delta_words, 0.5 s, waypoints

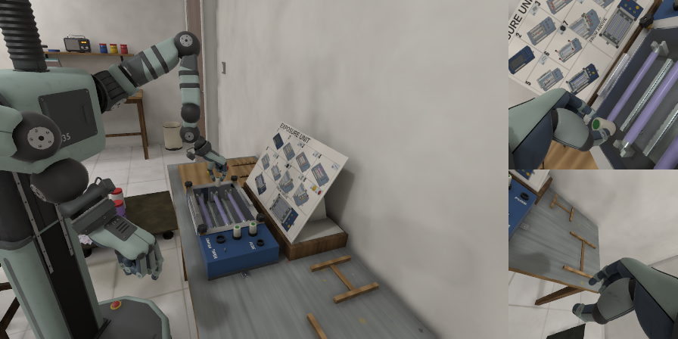R -186 364 345, 0 100 0, 98 0 -18, 23, tips 13 15 105, 13 64 106, 6 37 63, -8 34 55. L -120 451 892, -1 100 0, -98 -1 -19, 8, tips 13 -24 104, 13 -52 105, 6 -37 52, -8 -36 47. Base. Camera 1376, 2 42 91, 100 -4 0

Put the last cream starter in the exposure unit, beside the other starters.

R near 1 open 1t500500500i500500500m500500500r500500499 L right 28 near 190 cw 4 close 8t501486495i502513496m500500500r500500500 B500500500
